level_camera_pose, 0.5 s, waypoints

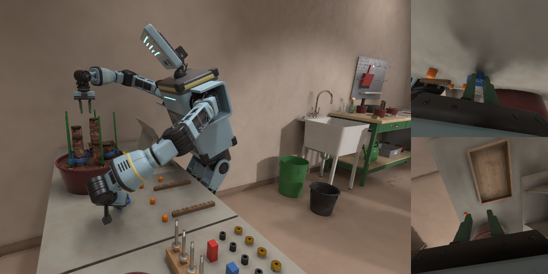R -718 230 1365, 0 100 0, 87 0 49, 34. L -332 517 820, 0 71 71, -100 -1 0, 16. Base. Camera 1301, 1 25 97, 100 -4 0
R320557591500600500587500549034 L417629455500571571400499500016 B500500500

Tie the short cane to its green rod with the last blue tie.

L417617455500571571400499500000
